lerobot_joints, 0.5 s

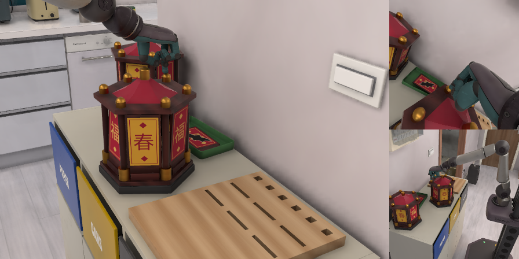R joints -12 15 -6 100 -8 12 11, 632 73 1136, 27 2 -96, 96 5 27, 0, tips 21 44 80, 17 47 124, 6 44 74, -10 40 66, -22 39 60. Torso joints 699. Base. Camera 155 -830 1450, 48 77 -42, 85 -52 2
{"j1.pos": -11.7, "j2.pos": 15.3, "j3.pos": -5.8, "j4.pos": 99.7, "j5.pos": -7.6, "j6.pos": 12.4, "j7.pos": 10.8, "grip.pos": 0, "thumb_x.pos": 21.1, "thumb_y.pos": 44.1, "thumb_z.pos": 80.3, "index_x.pos": 17.3, "index_y.pos": 47.4, "index_z.pos": 124.4, "middle_x.pos": 5.9, "middle_y.pos": 43.5, "middle_z.pos": 74.3, "ring_x.pos": -10.0, "ring_y.pos": 40.0, "ring_z.pos": 66.1, "little_x.pos": -22.4, "little_y.pos": 39.1, "little_z.pos": 59.6, "t1.pos": 699.1, "forward.pos": 0.0, "left.pos": 0.0, "turn_left.pos": 0.0}

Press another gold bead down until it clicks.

{"j1.pos": -12.1, "j2.pos": 16.3, "j3.pos": -6.3, "j4.pos": 100.7, "j5.pos": -7.9, "j6.pos": 11.1, "j7.pos": 11.2, "grip.pos": 0, "thumb_x.pos": 21.9, "thumb_y.pos": 44.1, "thumb_z.pos": 80.8, "index_x.pos": 16.4, "index_y.pos": 50.2, "index_z.pos": 125.2, "middle_x.pos": 5.9, "middle_y.pos": 43.3, "middle_z.pos": 74.6, "ring_x.pos": -10.0, "ring_y.pos": 40.0, "ring_z.pos": 66.0, "little_x.pos": -22.2, "little_y.pos": 38.7, "little_z.pos": 59.8, "t1.pos": 698.2, "forward.pos": 0.0, "left.pos": 0.0, "turn_left.pos": 0.0}
